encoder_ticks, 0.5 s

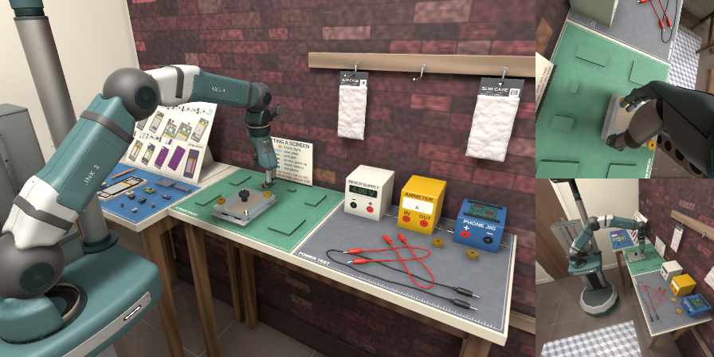R joints -86 41 67 73 112, 78 626 105, -54 26 -80, 72 -35 -60, 59, tips 15 10 124, 24 83 125, 6 84 125. Torso joints 474. Base. Camera 673 -136 533, -54 73 -42, 81 58 -4
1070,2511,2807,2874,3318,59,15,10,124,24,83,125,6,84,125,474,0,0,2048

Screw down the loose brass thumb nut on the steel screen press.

1087,2480,2842,2841,2718,37,15,20,124,24,72,126,6,72,125,475,0,0,2048
